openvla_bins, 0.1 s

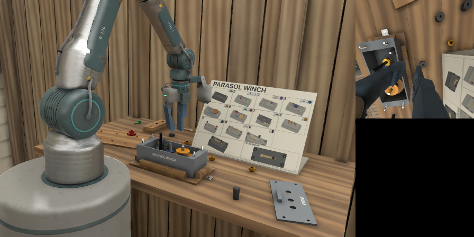R 4 32 1168, -2 96 27, 84 -13 52, 22. Base. Camera 465, 4 -96 -27

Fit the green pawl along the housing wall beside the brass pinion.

122 124 145 129 111 123 63 128 128 128
